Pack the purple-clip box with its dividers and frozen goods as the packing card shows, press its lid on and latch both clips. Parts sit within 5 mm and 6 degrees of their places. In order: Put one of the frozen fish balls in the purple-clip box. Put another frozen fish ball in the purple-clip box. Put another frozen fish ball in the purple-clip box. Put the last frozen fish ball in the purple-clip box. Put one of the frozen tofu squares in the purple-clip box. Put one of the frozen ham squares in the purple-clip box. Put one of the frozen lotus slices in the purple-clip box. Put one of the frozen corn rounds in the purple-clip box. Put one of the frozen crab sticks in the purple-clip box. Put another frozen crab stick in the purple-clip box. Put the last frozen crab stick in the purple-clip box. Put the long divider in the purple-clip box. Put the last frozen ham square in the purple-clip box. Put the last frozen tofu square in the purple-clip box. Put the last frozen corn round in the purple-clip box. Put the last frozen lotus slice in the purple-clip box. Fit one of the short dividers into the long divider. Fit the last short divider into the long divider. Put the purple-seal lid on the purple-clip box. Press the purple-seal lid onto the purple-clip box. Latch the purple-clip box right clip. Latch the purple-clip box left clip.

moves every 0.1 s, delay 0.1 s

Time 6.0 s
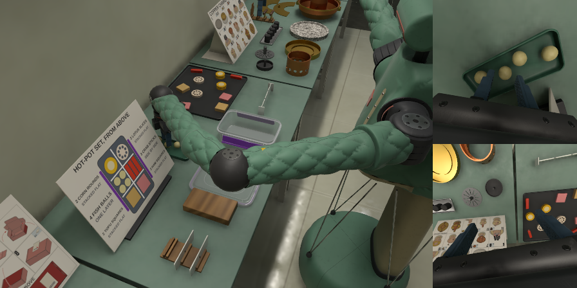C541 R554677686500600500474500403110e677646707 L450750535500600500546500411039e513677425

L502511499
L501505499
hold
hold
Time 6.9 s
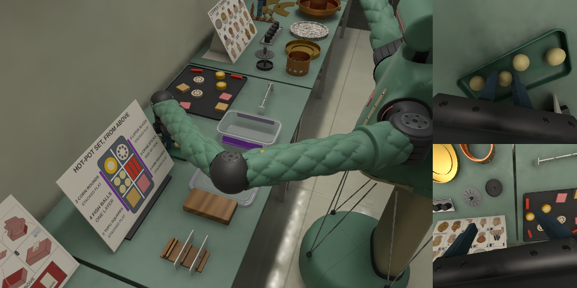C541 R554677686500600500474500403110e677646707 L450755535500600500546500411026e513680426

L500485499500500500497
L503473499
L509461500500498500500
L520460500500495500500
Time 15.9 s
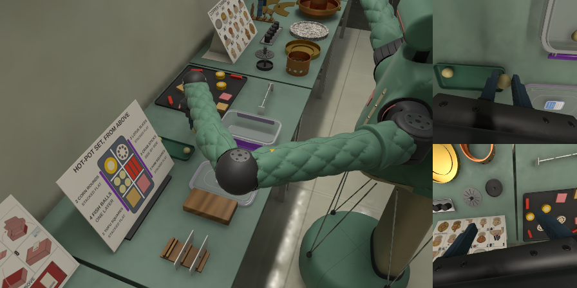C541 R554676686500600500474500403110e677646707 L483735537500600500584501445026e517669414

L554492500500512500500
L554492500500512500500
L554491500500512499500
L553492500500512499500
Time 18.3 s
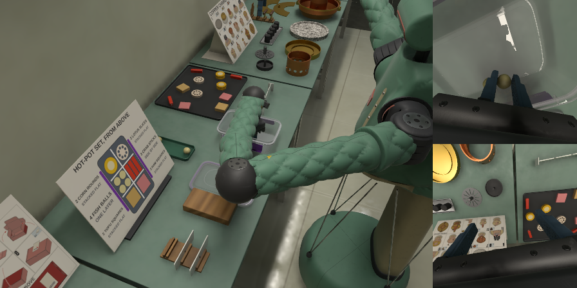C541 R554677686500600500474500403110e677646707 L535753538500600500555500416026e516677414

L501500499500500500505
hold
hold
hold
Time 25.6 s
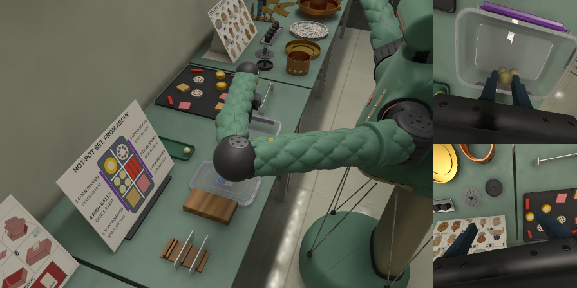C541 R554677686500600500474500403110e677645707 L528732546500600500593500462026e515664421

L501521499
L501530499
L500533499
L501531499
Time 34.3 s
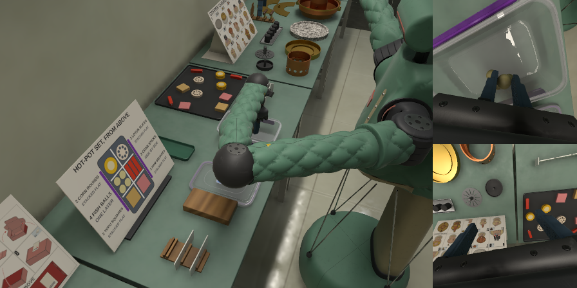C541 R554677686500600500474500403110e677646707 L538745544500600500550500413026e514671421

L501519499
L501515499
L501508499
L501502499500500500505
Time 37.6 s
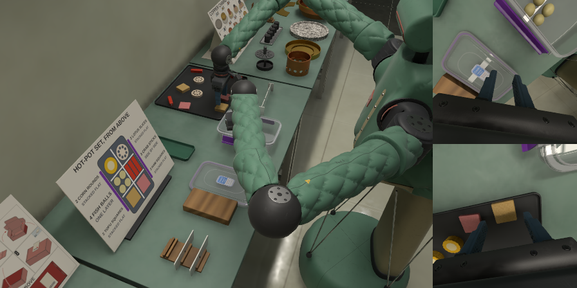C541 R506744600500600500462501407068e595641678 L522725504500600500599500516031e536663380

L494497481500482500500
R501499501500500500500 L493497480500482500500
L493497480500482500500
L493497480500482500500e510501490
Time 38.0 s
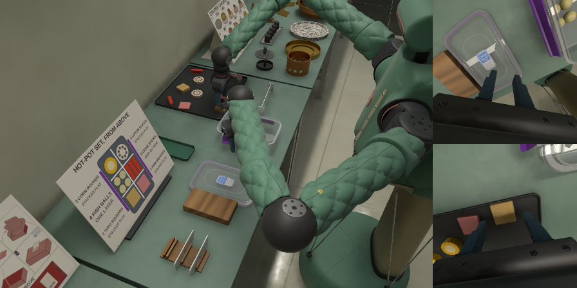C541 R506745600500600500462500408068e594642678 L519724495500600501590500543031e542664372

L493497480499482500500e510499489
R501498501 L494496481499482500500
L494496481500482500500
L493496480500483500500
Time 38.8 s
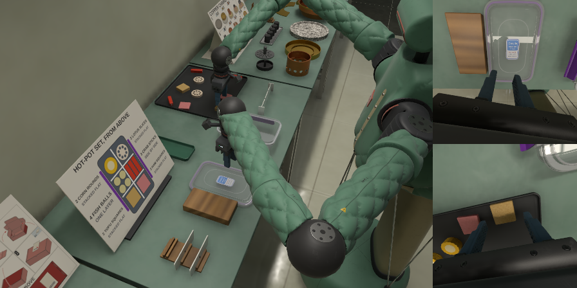C541 R506744600500600500462500408068e594642678 L512723477501600500554499584031e554666359

L495504487500488501500
L498510492500492500500e501502499
L500508497
hold
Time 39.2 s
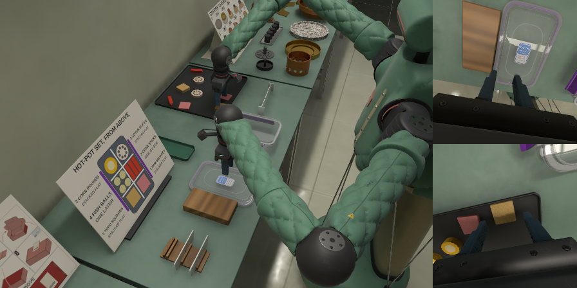C541 R506744600500600500462500408068e594642678 L509725472500600501539499592031e558667355

L501499500
hold
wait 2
R502498501 L502498502
L502498503
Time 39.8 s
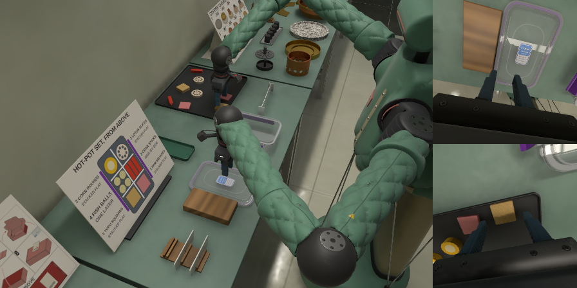C541 R506744600500600500462500408068e594642678 L509726471500600501539499592031e559667355

R502498501
hold
R501498501
hold
R502503501
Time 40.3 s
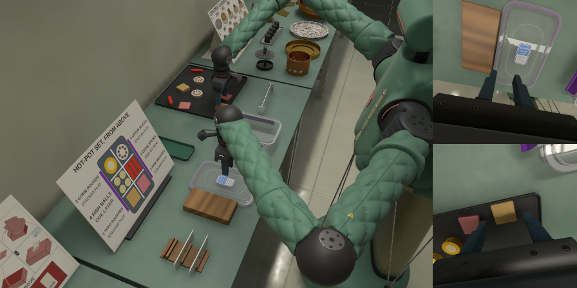C541 R506744600500600500462500408068e594641678 L509726472500600501539499592031e558667355

R502511501
R502516501
R502516501
R502514501
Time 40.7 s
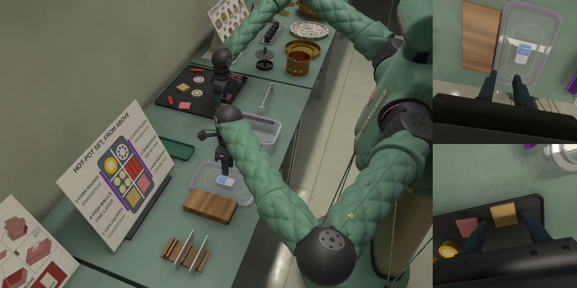C541 R506748600500600500462500408068e594644678 L509726472500600501539499592031e558667355

R501511501
R501508500
hold
hold
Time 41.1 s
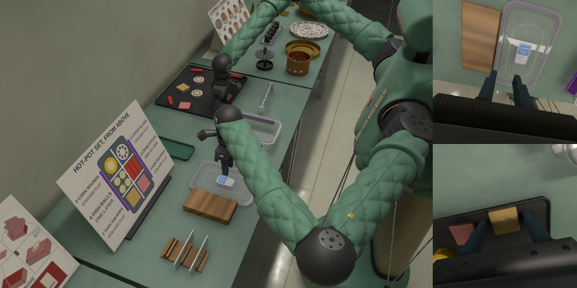C541 R506754600500600500462500408068e592647678 L509726472500600501539499592031e558667355

R501499501500500500473
hold
hold
hold
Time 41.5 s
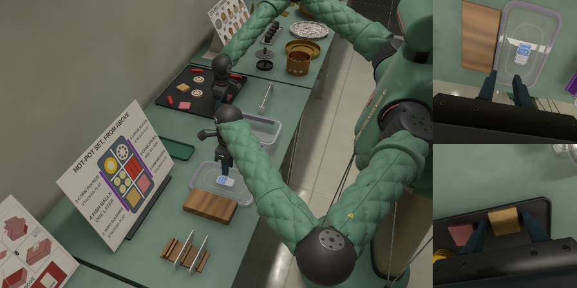C541 R506755600500600500462500408054e592647678 L509726472500600501539499592031e558667355

hold
hold
hold
hold
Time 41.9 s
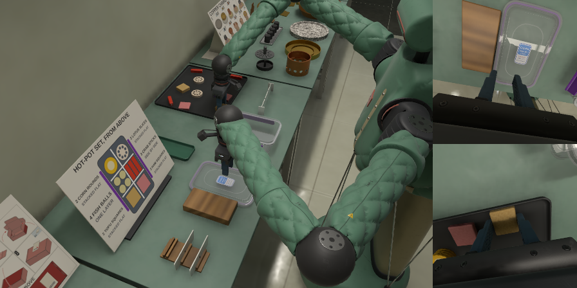C541 R506754600500600500462500408044e592647678 L509726472500600501539499592031e558667355

hold
R501490500e497497496
R502480500e500492497
R502466499500501500500e503487498
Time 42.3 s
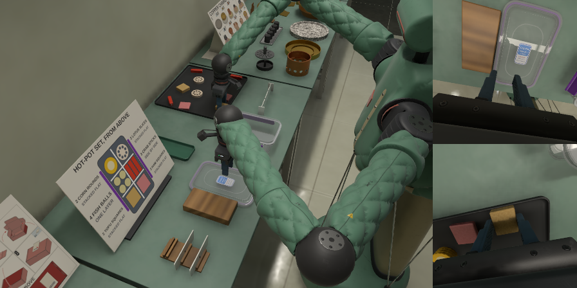C541 R506752600500600500462500408043e592646678 L509726472500600501539499592031e558667355

R504456497500503500500e505483498
R509456489500508500500e503481495
R513463482500513500500e500482492
R515475477500516500500e496485490
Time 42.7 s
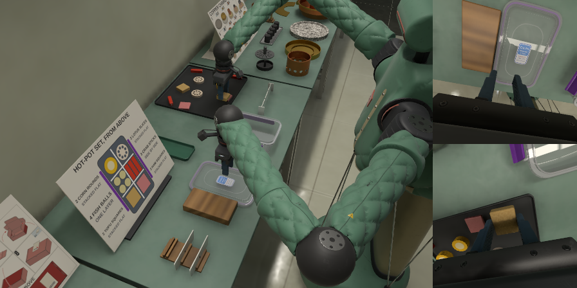C541 R509735597500600500454500411043e596637678 L510725472500600501539499592031e558667355

R517487474500518500500
R517495475500518500500
R518496475500518500500
R518495474500519500500
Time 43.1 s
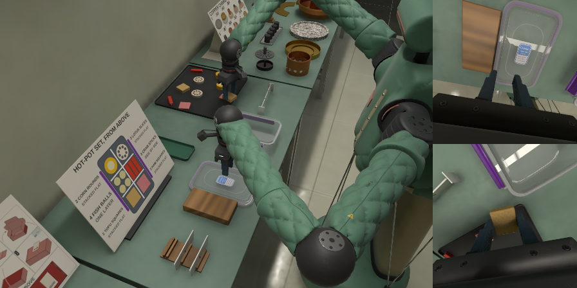C541 R515730585500600501432500427043e595630674 L509726472500600501539499592031e558667355

R518495474499518500500e489490485
R519496474499518500500
R518496474500518500500
R518496474500518500500
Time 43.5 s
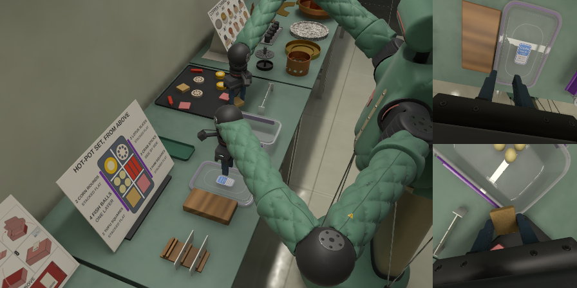C541 R523729574500600500414500448043e593625668 L509726472500600501539499592031e558667355

R518496474499519500500
R518496474499519500500e489488480
R517495475500518500500
R518495474500518500500
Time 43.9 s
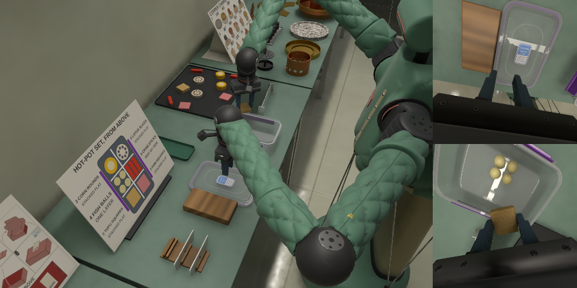C541 R530727562500600500403500475043e589619661 L509726472500600501539499592031e558667355

R518495474500518500500
R518495475500518500500
R518496475499518500500
R518496474499518500500e489488475
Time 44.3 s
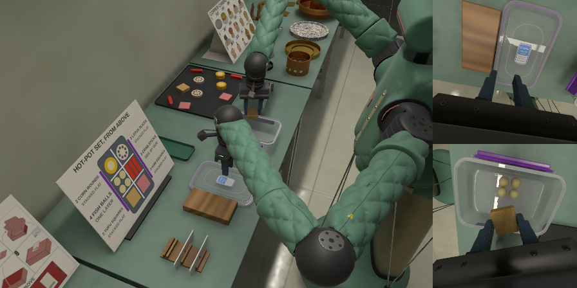C541 R537726550500600501400500503043e586612652 L509726472500600501539499592031e558667355

R518496475500517500500e490486472
R518498474500518500500
R516503476500517500500
R512512484500512500500
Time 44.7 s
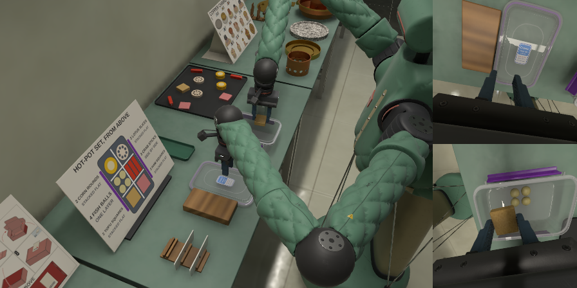C541 R544725538500600500404500529043e583605641 L509726472500600501539499592031e558667355

R507519492499506500500
R503514498499502500500
hold
hold
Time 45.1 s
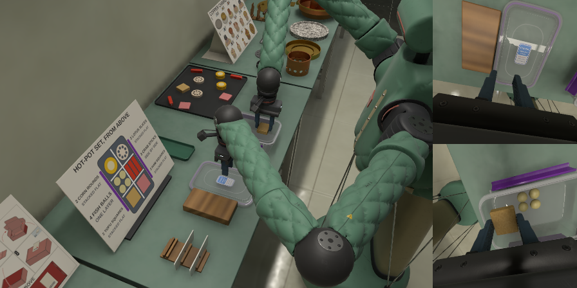C541 R547732535500600500407500538043e578605635 L509726472500600501539499592031e558667356

hold
hold
hold
R501510501e491507494
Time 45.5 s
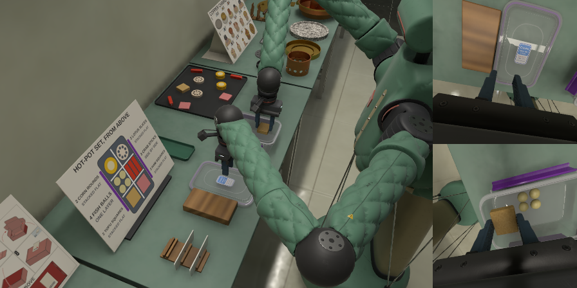C541 R547732535500600500407500538043e578605634 L510726472500600501539499592031e558667355

R501521501
R501530501
R501534501
R501530501
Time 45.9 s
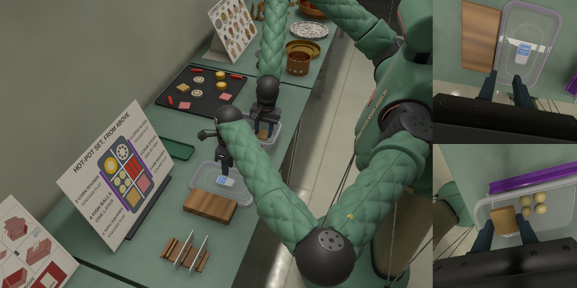C541 R547742535500600500407500538043e574609632 L509726472500600501539499592031e558667355

R502525501e485516490
R502518501
R502514501
R502508501
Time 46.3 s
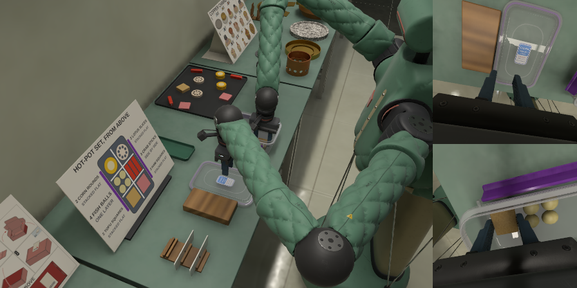C541 R547753535500600500407500538043e569615628 L509726472500600501539499592031e558667355

R501502500500500500508
hold
hold
hold
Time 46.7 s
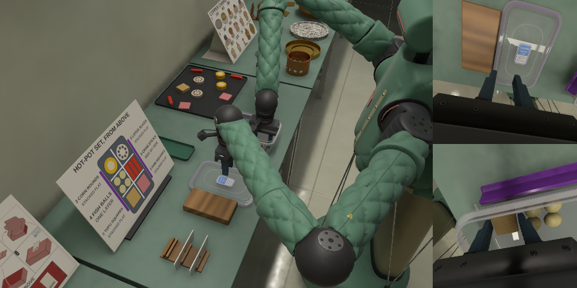C541 R547755535500600500407500538051e567616628 L509726472500600501539499592031e558667355

hold
hold
R501487501
R501473501
R502459501e516483509
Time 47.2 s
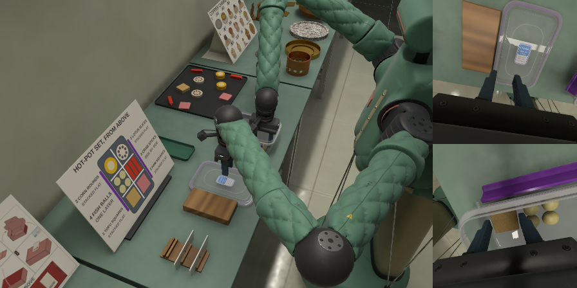C541 R547751535500600500407500537051e568615628 L509726472500600501539499592031e558667355

R501452503e520480513
R495455514e522487523
R489466528500501500507
R484484540
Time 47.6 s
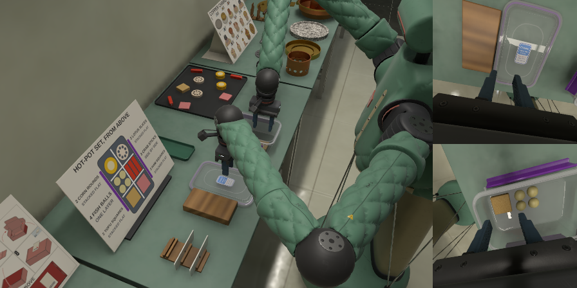C541 R545732539500600500407500538051e579606636 L510725472500600501539499592031e558667355

R481499547500501500500
R481507550500502500500e512516531
R481507549e512525537
R481506549501501501500e511537542
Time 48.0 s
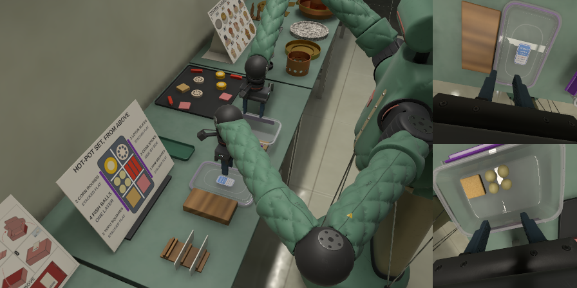C541 R537732560500600500408500540058e588609652 L509726472500600501539499592031e558667355

R481507551501502500500e512543544
R480507551500502500500e514541540
R480507551
R480507550500502501500
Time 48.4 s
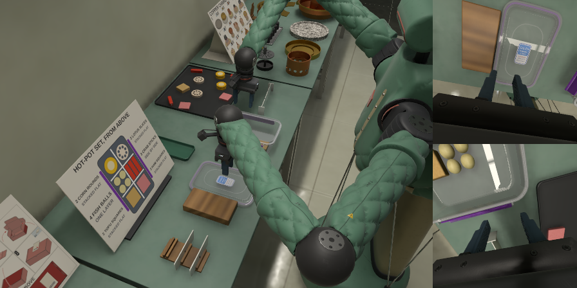C541 R528736582500600500409501542058e596625671 L509726472500600501539499592031e558667355

R480506549e513532525
R481506549501501500500e512534524
R481507550501502500500e510524517
R480507550e508515511
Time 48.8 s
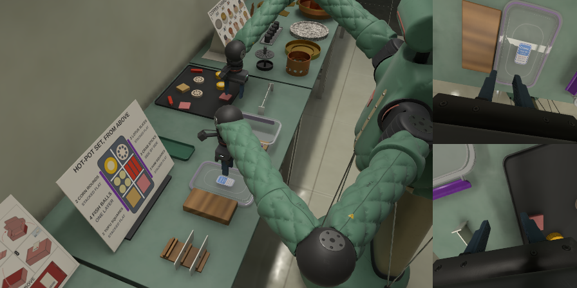C541 R519739603500600500410500544058e604637683 L509726472500600501539499592031e558667355

R482507546500501500500e505513508
R487511534500501500500e500514505
R492514521e497520505
R497510509e494518502
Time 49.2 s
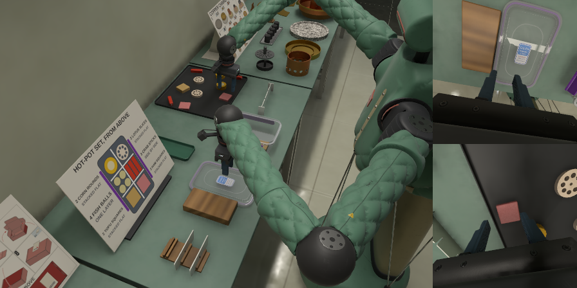C541 R512744621501600500411501545058e609642688 L509726472500600501539499592031e558667355

hold
hold
R502498500
hold
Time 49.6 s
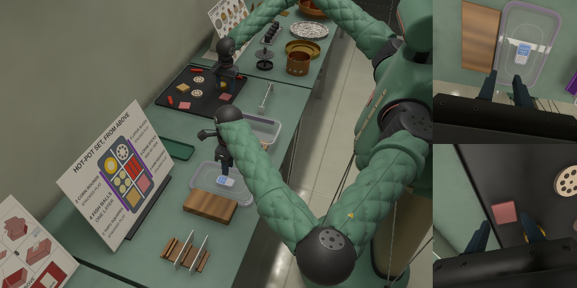C541 R511746622500600500411500545058e609646689 L509726472500600501539499592031e558667355

hold
R501508501
R501516501
R501516501
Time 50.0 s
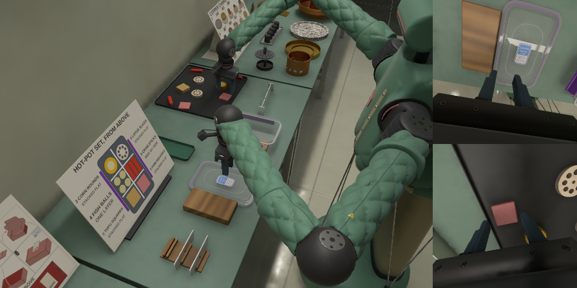C541 R511748622500600500411500545058e609646689 L509726472500600501539499592031e558667355

R501514501500501501500
R502513500
R502510500
R501505500
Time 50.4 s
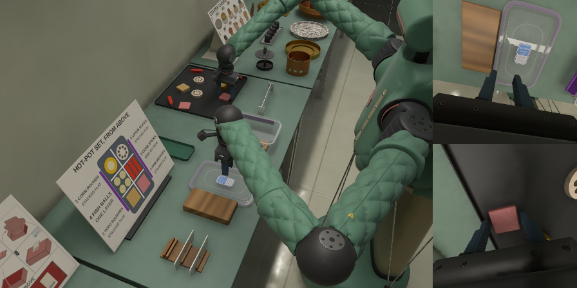C541 R511755622500600500411500546058e607650690 L509726472500600501539499592031e558667355

R501501501
hold
R501499500500500500485
R501499500
hold
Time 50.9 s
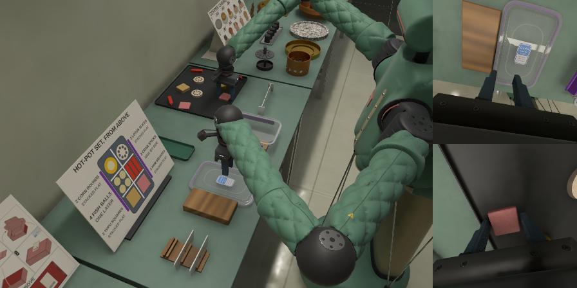C541 R511756622500600500411500546058e607651689 L509726472500600501539499592031e558667355

hold
hold
hold
R502497501
R502490501500500500495e497495497
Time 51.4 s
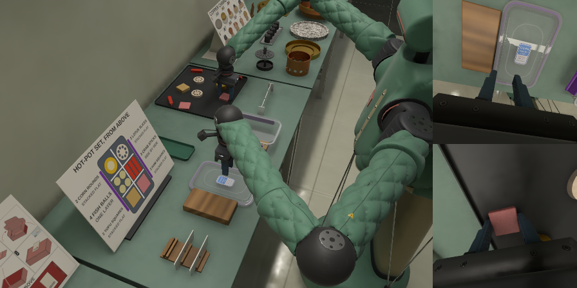C541 R511756622500600500411500546047e607651689 L509726472500600501539499592031e558667355

R501481500
R502468496
R506462491500499500500
R514465479
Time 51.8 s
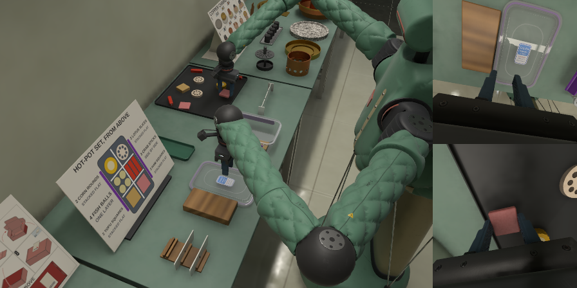C541 R511749622500600500411500546047e609647689 L509726472500600501539499592031e558667355

R521475467500499500500e494487492
R525485459500498500500e489488489
R526491456e486490488
R526494457500499499500e484494488
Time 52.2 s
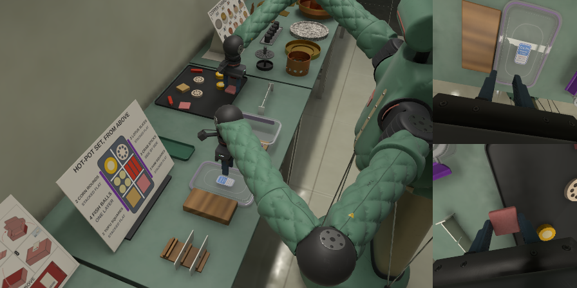C541 R519737608499600501410499544047e609640687 L510726472500600501539499592031e558667355

R527493456499498499500e482493485
R527493457499498500500e482491484
R527492456
R527493456500498500500
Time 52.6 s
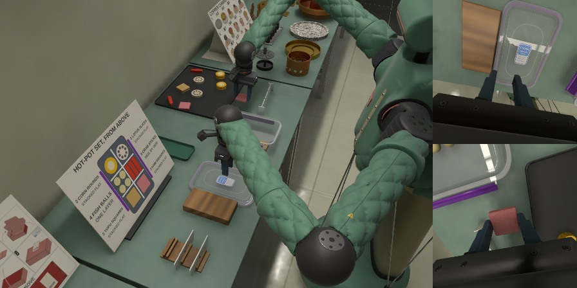C541 R530735589500600500409499542047e603635682 L509726472500600501539499592031e558667355

R528493456
R527493457499498499500e478490477
R527493456
R526492456500499500500
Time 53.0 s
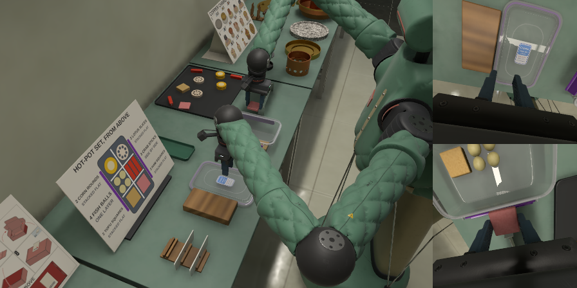C541 R541732569500600500408500540047e595630673 L509726472500600501539499592031e558667355

R525494458500498500500
R519502471
R512509483
R506507493e490504492
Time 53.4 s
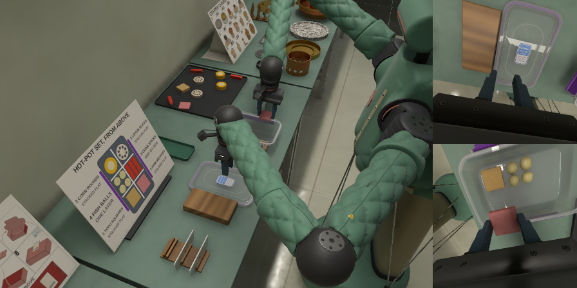C541 R551731552500600501407500538047e585626662 L509726472500600501539499592031e558667355

hold
hold
hold
R501509500
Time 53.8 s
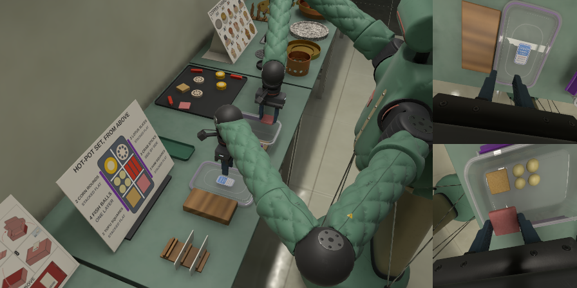C541 R552733550500600500407500538047e584626660 L509726472500600501539499592031e558667355

R501521500
R501530501
R501534501e485520496
R501530501e486518494
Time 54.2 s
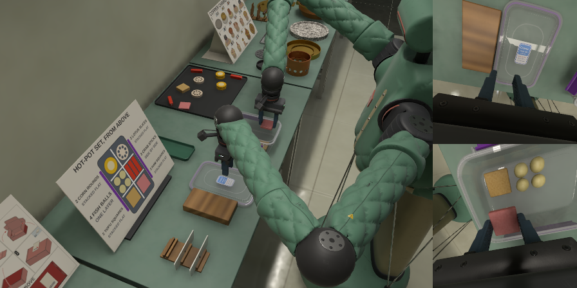C541 R552742549500600501407500538047e580631659 L509726472500600501539499592031e558667355

R501524501e488517494
R502520500e490516496
R501515500e492513497
R501507501
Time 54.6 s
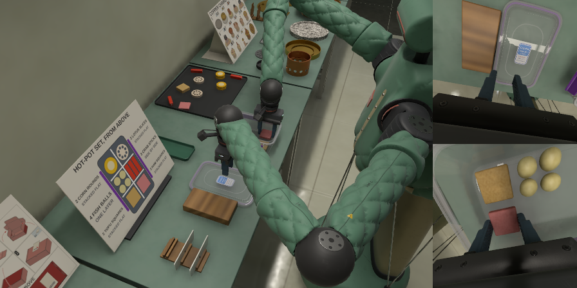C541 R552754550500600500407500538047e575637657 L509726472500600501539499592031e558667355

R501502501500500501510
R501499501500500501504
hold
hold
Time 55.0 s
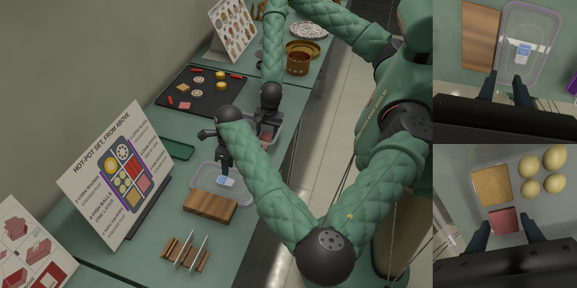C541 R552756550499600500407499538057e575639657 L509726472500600501539499592031e558667355

hold
hold
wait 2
R501488500
R501475500
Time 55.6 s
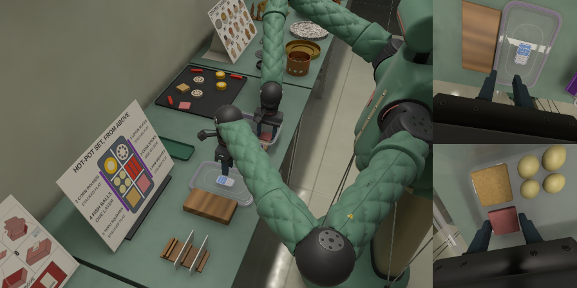C541 R552756550500600500407499538051e575639657 L509726472500600501539499592031e558667355

R502462500e512481506
R501454502e516478506
R495453507e519479511
R487458515500500499521e520486515
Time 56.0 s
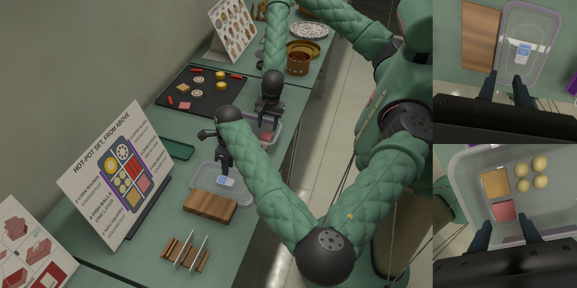C541 R552741550499600500407499538051e581630659 L509726472500600501539499592031e558667355

R477475526e517499518
R469494534e513511520
R466504537e509516518
R465505538e507515515
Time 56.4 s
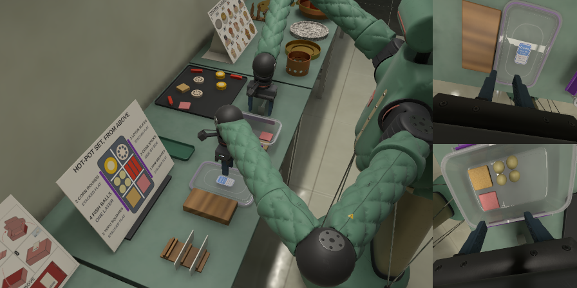C541 R543730560500600500407500538072e590628667 L510726472500600501539499592031e558667355

R465505538e506514514
R466505537500501501500e504515511
R466506538e503515509
R466505537e500514506
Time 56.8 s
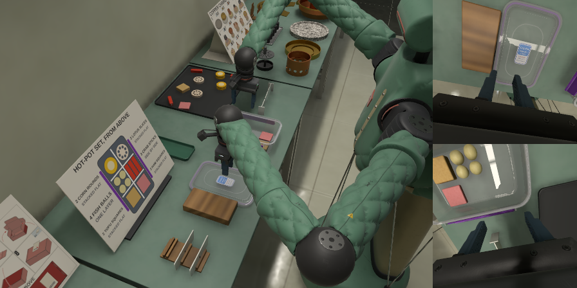C541 R527733577500600500408500538072e594633674 L509726472500600501539499592031e558667355

R465505538e498515505
R466505537e497515504
R466506537e495515502
R466505537e493514500
